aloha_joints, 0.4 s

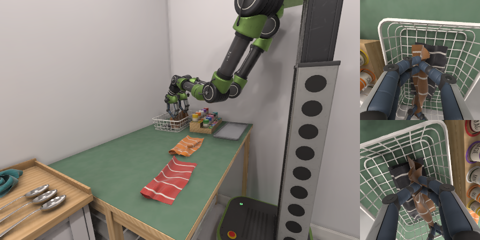R joints -4 21 87 -9 -79 -168, 617 -204 875, -18 -1 -98, -97 17 17, 0, tips 0 -8 146, 12 5 148, -12 5 147. L joints -28 26 78 -17 -73 -151, 612 -33 874, -8 0 -100, 100 2 -8, 0, tips 0 6 146, 12 -6 147, -12 -6 147. Torso joints 632. Base. Camera -1 914 1127, 49 -83 -25, -86 -50 -4
[-0.489, 0.458, 1.368, -0.295, -1.281, -2.628, 0.00, 0.000, 0.006, 0.146, 0.012, -0.006, 0.147, -0.012, -0.006, 0.147, -0.062, 0.365, 1.526, -0.151, -1.383, -2.932, 0.00, 0.000, -0.008, 0.146, 0.012, 0.005, 0.148, -0.012, 0.005, 0.147, 0.632, 0.000, 0.000, 0.000]

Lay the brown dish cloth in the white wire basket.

[-0.458, 0.541, 1.129, -0.301, -1.113, -2.608, 0.00, 0.000, -0.013, 0.136, 0.012, 0.008, 0.140, -0.012, 0.010, 0.140, -0.060, 0.459, 1.275, -0.152, -1.251, -2.912, 0.00, 0.000, 0.011, 0.136, 0.012, -0.012, 0.139, -0.012, -0.010, 0.140, 0.632, 0.000, 0.000, 0.000]
